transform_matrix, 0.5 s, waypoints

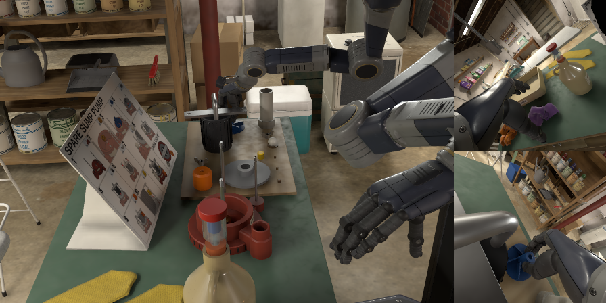R 412 -518 49, 0 0 -100, 41 -91 0, 17, tips 15 32 124, 24 64 126, 6 63 125, -10 40 61, -21 39 55. L 389 427 312, 26 8 -96, -96 1 -26, 96, tips 15 12 123, 21 -106 124, 4 -106 125, -13 -107 122, -28 -104 102. Base. Camera 670 916 789, -14 -85 -51, -98 19 -5
right matrix: 0.910 0.415 -0.005 0.412 0.415 -0.910 -0.001 -0.518 -0.005 -0.001 -1.000 0.049; gripper: 0.017; thumb: 0.015 0.032 0.124; index: 0.024 0.064 0.126; middle: 0.006 0.063 0.125; ring: -0.010 0.040 0.061; little: -0.021 0.039 0.055
left matrix: 0.008 -0.964 0.264 0.389 -0.996 0.015 0.084 0.427 -0.085 -0.264 -0.961 0.312; gripper: 0.096; thumb: 0.015 0.012 0.123; index: 0.021 -0.106 0.124; middle: 0.004 -0.106 0.125; ring: -0.013 -0.107 0.122; little: -0.028 -0.104 0.102
base: 0.000 0.000 0.000

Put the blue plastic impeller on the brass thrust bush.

right matrix: 0.910 0.415 -0.003 0.412 0.415 -0.910 -0.002 -0.518 -0.004 0.001 -1.000 0.119; gripper: 0.002; thumb: 0.016 0.042 0.121; index: 0.023 0.058 0.124; middle: 0.006 0.060 0.124; ring: -0.009 0.041 0.057; little: -0.021 0.041 0.052
left matrix: 0.009 -0.965 0.263 0.389 -0.997 0.013 0.079 0.427 -0.080 -0.263 -0.962 0.312
